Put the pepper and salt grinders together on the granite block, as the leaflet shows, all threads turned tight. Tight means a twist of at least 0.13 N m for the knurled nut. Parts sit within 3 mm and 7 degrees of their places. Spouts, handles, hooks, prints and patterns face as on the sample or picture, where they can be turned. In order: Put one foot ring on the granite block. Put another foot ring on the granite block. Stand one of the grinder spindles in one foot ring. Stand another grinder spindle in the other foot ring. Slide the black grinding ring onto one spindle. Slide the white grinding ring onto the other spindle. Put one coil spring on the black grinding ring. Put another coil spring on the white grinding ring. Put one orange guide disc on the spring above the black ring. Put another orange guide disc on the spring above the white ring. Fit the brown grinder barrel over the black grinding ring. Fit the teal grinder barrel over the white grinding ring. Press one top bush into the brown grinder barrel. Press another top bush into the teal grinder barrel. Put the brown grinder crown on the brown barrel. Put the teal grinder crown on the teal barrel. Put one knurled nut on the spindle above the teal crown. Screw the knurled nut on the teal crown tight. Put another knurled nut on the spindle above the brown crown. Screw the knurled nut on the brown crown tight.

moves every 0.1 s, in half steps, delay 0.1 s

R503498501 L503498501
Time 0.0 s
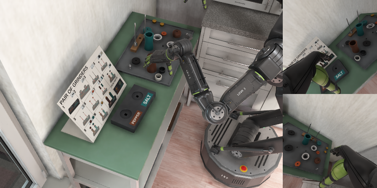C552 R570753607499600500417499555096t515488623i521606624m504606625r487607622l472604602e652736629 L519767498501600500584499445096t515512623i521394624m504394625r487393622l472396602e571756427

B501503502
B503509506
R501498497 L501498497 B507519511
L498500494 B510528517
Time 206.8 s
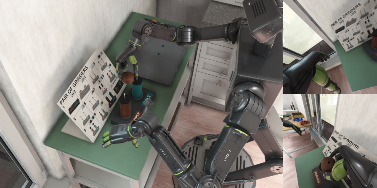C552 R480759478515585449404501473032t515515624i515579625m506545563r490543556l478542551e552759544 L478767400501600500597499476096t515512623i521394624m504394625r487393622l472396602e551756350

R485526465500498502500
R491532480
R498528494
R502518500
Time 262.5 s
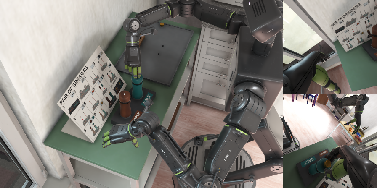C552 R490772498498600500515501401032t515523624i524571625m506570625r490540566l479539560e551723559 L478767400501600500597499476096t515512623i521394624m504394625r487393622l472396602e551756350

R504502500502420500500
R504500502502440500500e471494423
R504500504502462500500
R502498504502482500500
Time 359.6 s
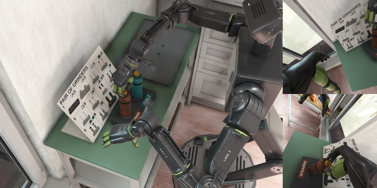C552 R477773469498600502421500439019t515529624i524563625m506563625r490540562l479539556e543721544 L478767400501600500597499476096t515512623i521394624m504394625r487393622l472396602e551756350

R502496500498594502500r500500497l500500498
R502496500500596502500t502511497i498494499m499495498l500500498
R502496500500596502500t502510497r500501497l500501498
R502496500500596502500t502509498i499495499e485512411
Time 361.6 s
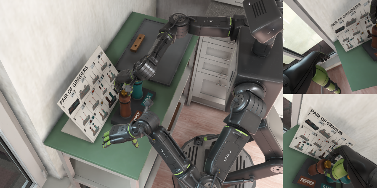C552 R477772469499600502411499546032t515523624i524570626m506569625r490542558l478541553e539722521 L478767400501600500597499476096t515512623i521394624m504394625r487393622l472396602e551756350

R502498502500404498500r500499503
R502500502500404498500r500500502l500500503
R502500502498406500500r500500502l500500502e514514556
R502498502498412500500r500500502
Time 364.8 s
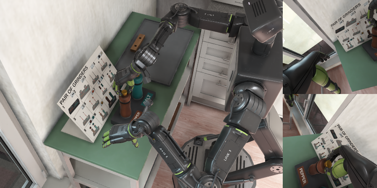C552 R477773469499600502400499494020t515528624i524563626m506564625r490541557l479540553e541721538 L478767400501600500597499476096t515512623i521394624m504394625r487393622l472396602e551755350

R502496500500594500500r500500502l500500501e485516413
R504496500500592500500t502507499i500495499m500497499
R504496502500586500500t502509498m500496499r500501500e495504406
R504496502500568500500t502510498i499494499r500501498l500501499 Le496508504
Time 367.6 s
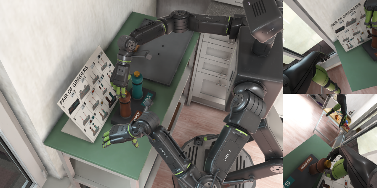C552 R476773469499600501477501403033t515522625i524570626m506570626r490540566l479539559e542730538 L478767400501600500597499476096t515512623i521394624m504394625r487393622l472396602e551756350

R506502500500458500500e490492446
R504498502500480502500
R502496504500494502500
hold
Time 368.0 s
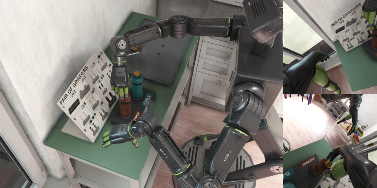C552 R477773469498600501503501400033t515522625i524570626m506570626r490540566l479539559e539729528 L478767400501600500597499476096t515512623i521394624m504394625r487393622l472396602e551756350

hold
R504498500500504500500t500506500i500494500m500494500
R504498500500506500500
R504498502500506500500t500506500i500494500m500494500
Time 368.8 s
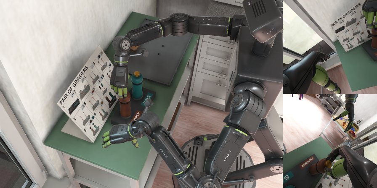C552 R476773469498600501485501401020t515529624i524564625m506564625r491541565l479539559e540729532 L478767400501600500597499476096t515512623i521394624m504394625r487393622l472396602e551756350

R504498502500574500500i499494498r500500497l501500497
R504496502500576502500i499493498m500494498r500500497
R504496500498576502500t501512497l500500498
R504496500498576500500t501513497r499500497l500500498e502476504
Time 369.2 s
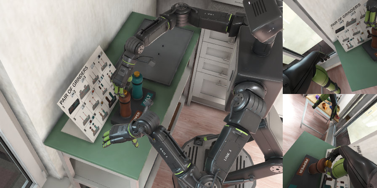C552 R476773469498600502437500423019t515530624i524564625m506564625r491540561l479539555e543724543 L478767400501600500597499476096t515512623i521394624m504394625r487393622l472396602e551756350

R504496500500580500500l500500498e493500484
R502496498500588502500t502512497r500501497l500501498
R502496500498594502500t502511497i499494498l500501498
R502496500498596502500t502510497i499495498m500495498r500501498
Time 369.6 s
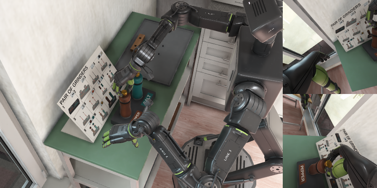C552 R477773469498600502403499475019t514530624i524563625m506564625r490540558l479540553e542721541 L478767400501600500597499476096t515512623i521394624m504394625r487393622l472396602e551756350

R502496500500596502500t502509498i499495499r499501499l500501499
R502494500500596500500e485518413
R504494500500592500500t502510497r500501499l500501499
R504498500500586500500r500502499
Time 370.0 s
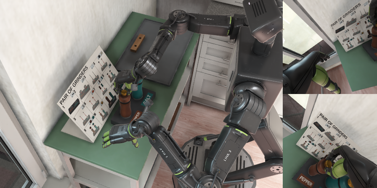C552 R477773468499600501410499544019t514529624i524563625m507564625r490541557l478541551e539722527 L478767400501600500597499476096t515512623i521394624m504394625r487393622l472396602e551756350

R504496500500570500500t502509498m499496499e499496418 Le500500500
R506498502500550498500t502508498i499496499
R504496502500526500500
R504496502500508500500
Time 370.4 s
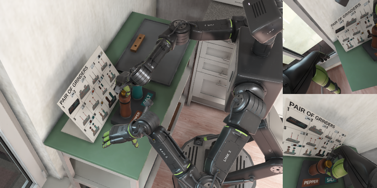C552 R477773468500600501439499579019t515529624i524564626m506564625r490543556l478542551e539723511 L478767400501600500597499476096t515512623i521394624m504394625r487393622l472396602e551756351

hold
Rt501507498
Rt501506499i499497499m500497499
R504498502500498500500t500502500i500499500m500499500
R504498502500492500500t500499500i500501500m500501500
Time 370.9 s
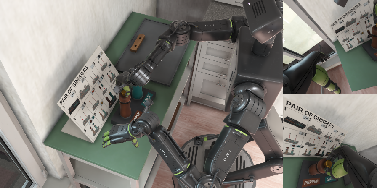C552 R477773468500600501440499580020t515529624i524564626m506564625r490543556l478542551e539723510 L478767400501600500597499476096t515512623i521394624m504394625r487393622l472396602e551756351

R502496504500474500500t500497500i500503500m500503500
R502494504500452500500t500495500i500505500m500505500
R502494504500430500500t500495500i500506500m500505500r500500503l500499501e501490570
R502494504500414498500t500497500i500504500r500499504l501498505
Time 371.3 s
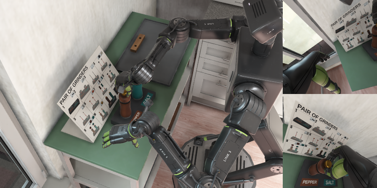C552 R477773468499600501425499567026t515526624i524567626m506567626r490543556l478542551e538722516 L478767400501600500597499476096t515512623i521394624m504394625r487393622l472396602e551756351

R504496504500408498500r500498507l500498504
R504498502500406500500r500499504l501498504e515504581
R502498502498404500500m501500500r500500503l500499504
R502498502498404498500r500500502
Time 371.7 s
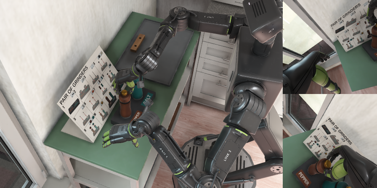C552 R477772469499600502400499505033t515523624i524571626m506570626r490541562l478539555e540721534 L478767400501600500597499476096t515512623i521394624m504394625r487393622l472396602e551756350

R502500502500410498500r500500502l500501503e511510540
R502500502500418500500l501500502
R502498502498422500500r500499501
R500498502498420498500r500499501
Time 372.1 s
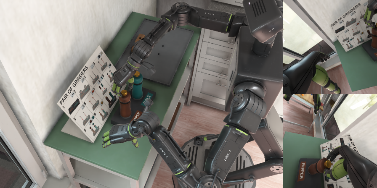C552 R477772469498600502420500441033t515523624i524571626m507570626r490541565l478539559e543724544 L478767400501600500597499476096t515512623i521394624m504394625r487393622l472396602e551756350

R500498502500418498500r500499501
R502500502500416500500
R504500502500418500500
R504502500500436500500e486492434
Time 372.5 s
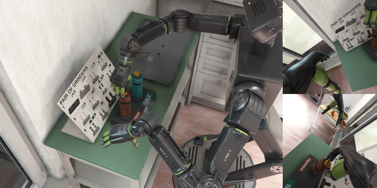C552 R476773469499600501468501405033t515523624i524571626m507570626r490540566l479539560e542730538 L478767400501600500597499476096t515512623i521394624m504394625r487393622l472396602e551756350

R504502500500456502500
R504498504500478502500
hold
hold
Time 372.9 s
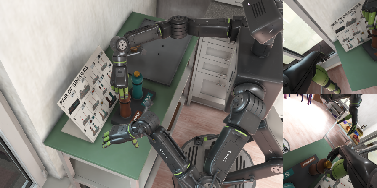C552 R477773469498600500503500400033t515523624i524571626m507570626r490540566l479539560e539729528 L478767400501600500597499476096t515512623i521394624m504394625r487393622l472396602e550756350

R502498502
hold
hold
R504498502500502500500t500505500i500494500m500494500
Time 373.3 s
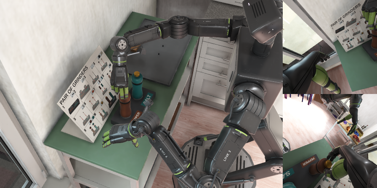C552 R477774469498600500503501400033t515523624i524571626m507570626r490540566l479539560e539729528 L478767400501600500597499476096t515512623i521394624m504394625r487393622l472396602e550756351

R504498502500504500500e500490502
R502498502500506500500t500505500i500494500m500494500e502492502
R502496502500510502500t500501500i500498500m500499500
R504498502500524502500t501506499i499496499m499497499r500500499l500501499
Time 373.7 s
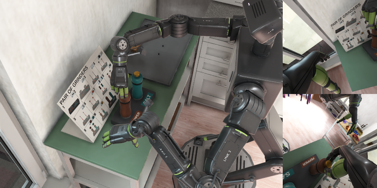C552 R476773469499600501500501400023t515527625i524565626m507565626r490540566l479539560e539728529 L478767400501600500597499476096t515512623i521394624m504394625r487393622l472396602e551756350

R504498502500544500500t501511497i499494498m499495497r500500497l500500497
R504496502500562500500t501512496m500494497l501500497
R502496502500574502500t501513497i499493499m500493498r500500497l501500497e514472552
R504496502498576502500i499493498r500500497l501501497
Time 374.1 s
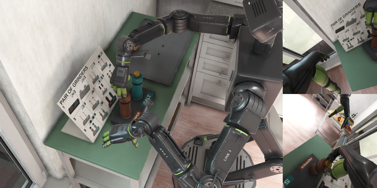C552 R476774469498600502470501405020t515529624i524564625m506564625r490540563l479539557e541728538 L478767400501600500597499476096t515512623i521394624m504394625r487393622l472396602e551756350

R504496502498574502500t502514497r500500497
R504496500498574500500t502513497r500500497l500500498
R502496500498576500500t501510498i499495499m500495498r500501497l500500498
R502496500498566500500t501508498i499496499m500496498l500500498
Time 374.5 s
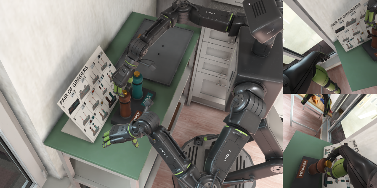C552 R477773469498600502424499436019t515529624i524563625m506564626r490540560l479540554e543719544 L478767400501600500597499476096t515512623i521394624m504394625r487393622l472396602e551756350

R502496502500548502500t501506498i499497499l500501498
R502496502500528502500t501505499m500497499r499502499l500501499e495486482
R502496502500512500500t501504499i500498499m500498499r499501501l500501501
Rt501507498i500497499m500497499
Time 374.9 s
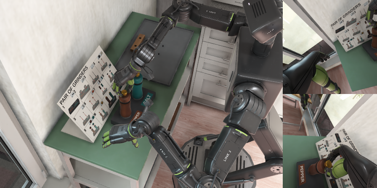C552 R476773469498600502405498468021t515528624i524564625m506564625r490541558l479540552e543714540 L478767400501600500597499476096t515512623i521394624m504394625r487393622l472396602e551756350

Rt501509498i499496499m500496498r500501500
Rt501511497i499495499m500494498r500501498l500500499
R504496500498514500500t501512497i499494499
R504496500498534500500m499494498l500501498
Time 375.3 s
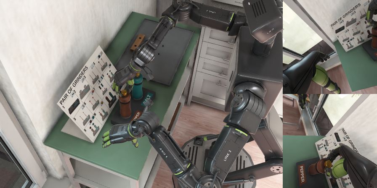C552 R476773469498600502405499469020t515528624i524564625m507564625r490543558l478541553e543713540 L478767400501600500597499476096t515512623i521394624m504394625r487393622l472396602e551756350

R504496500500554500500i499494498r500500499
R502496500500570500500t501510498e488488440
R502496500500578502500t502509498i499495499m500495498e486510434
R504494500500576502500t503509498i499497499e484548437
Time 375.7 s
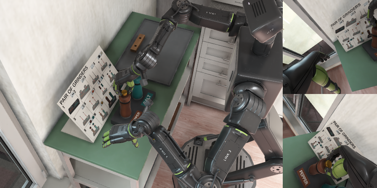C552 R477773468499600501400499506020t513528624i524563625m506564626r490543556l478542551e541712532 L478767400501600500597499476096t515512623i521394624m504394625r487393622l472396602e551756350

R504496500500564500500t504508498e488554442
R504496502500548500500t505507498i499498499m500496498
R504496502500528500500t506506499i500499500r500500501l501499501
Rm500495498
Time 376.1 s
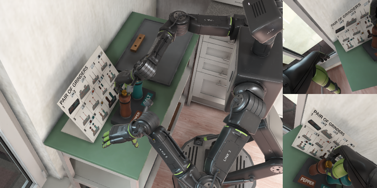C552 R477773468499600501415499552020t512529624i524563625m506565626r490543556l478542551e539720521 L478767400501600500597499476096t515512623i521394624m504394625r487393622l472396602e551756350

Rt506509498i499497499m499493498
Ri499496499r500500499
Rt505508498i499497499l500501499
Rt503504500i500499500m500497499
R504498502500496500500t500499500i500501500m501501500r500500501l500500501
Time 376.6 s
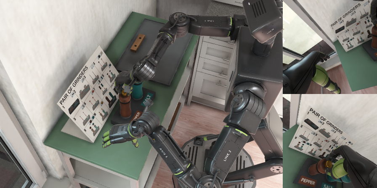C552 R477773468500600501417499555019t513529624i524562625m506564626r490542557l478541552e539720520 L478767400501600500597499476096t515512623i521394624m504394625r487393622l472396602e551756350

R504496504500482500500t500498500i500503500m501503500r500500501l500499501
R502496504500460500500t500496500i500505500m500504500
R502494504500438500500t501494500i500507500m500505499r500500502l501499502
R502494504500418500500t502496500r500498503l501498503
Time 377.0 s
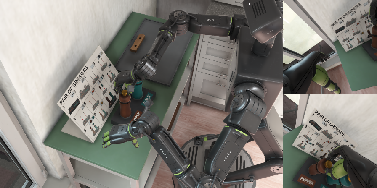C552 R477773468499600501409499542025t512527624i524566625m507568626r490542557l478541552e539720525 L478767400501600500597499476096t515512623i521394624m504394625r487393622l472396602e551756350

R502496504500408500500m500502500r500497504l501498503
R502498502500406498500r500498504l501498503
R502500502500410498500t501500500r500499503l500500502e514514546 Le500502500
R502498502498416500500r500500502l500500502e511506532 Le500502500
